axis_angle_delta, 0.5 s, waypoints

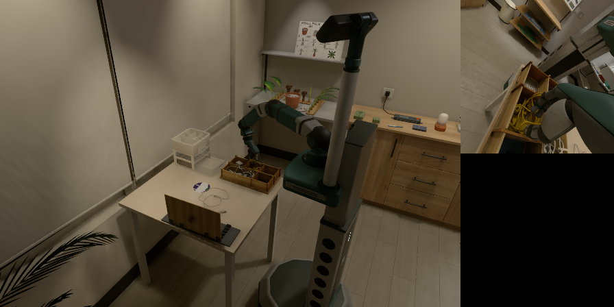R 552 -236 97, 15 7 -99, -96 25 -13, 26, tips 15 27 124, 24 67 125, 6 67 125. Base. Camera -329 1239 1151, 50 -70 -51, -82 -58 0

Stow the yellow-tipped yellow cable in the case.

position: 0.0 0.0 4.8; gripper: 2.6; thumb: 0.0 -0.1 0.1; index: 0.1 0.0 0.0; middle: 0.0 0.0 0.0
base: 0.0 0.0 0.0
